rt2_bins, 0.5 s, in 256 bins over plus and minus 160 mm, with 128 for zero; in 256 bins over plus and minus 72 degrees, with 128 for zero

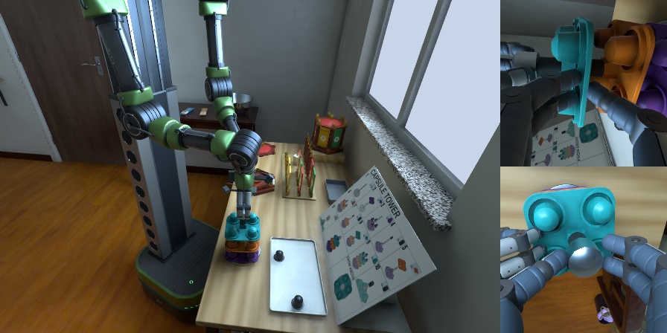R 482 -164 183, 11 -16 -98, 52 -83 19, 30, tips 0 -22 144, 12 25 146, -12 25 146. L 454 -118 117, 52 -84 -14, -7 12 -99, 3, tips 0 10 145, 12 -10 146, -12 -12 146. Base. Camera 809 -675 722, -44 73 -53, 85 53 3

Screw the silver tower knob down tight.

0 128 128 128 128 128 130 203 128 129 128 128 128 128 128 128 128 128 128 128 128 128 128 255 128 128 128 128 128 128 128 128 128 128 128 128
